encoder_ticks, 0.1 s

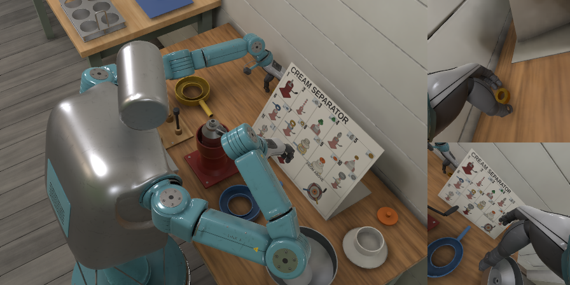R joints 103 58 -38 141 88 -115 73, 421 -239 263, 0 0 -100, 100 0 0, 96, tips 15 -12 123, 21 106 124, 4 106 125. L joints 89 11 -45 30 69 -62 -41, 761 160 7, 1 0 -100, -70 72 -1, 52, tips 16 -12 125, 21 -80 125, 4 -80 125. Torso joints 130. Base. Camera -68 -804 1333, 30 53 -80, 86 -51 -1
3218,2708,1620,3657,3045,736,2878,96,15,-12,123,21,106,124,4,106,125,3056,2171,1532,2388,2831,1348,1585,52,16,-12,125,21,-80,125,4,-80,125,130,0,0,2048

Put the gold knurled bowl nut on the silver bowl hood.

3219,2708,1620,3657,3045,736,2878,96,15,-12,123,21,106,124,4,106,125,3057,2167,1533,2380,2831,1351,1580,46,15,-16,125,21,-77,125,4,-79,125,130,0,0,2048
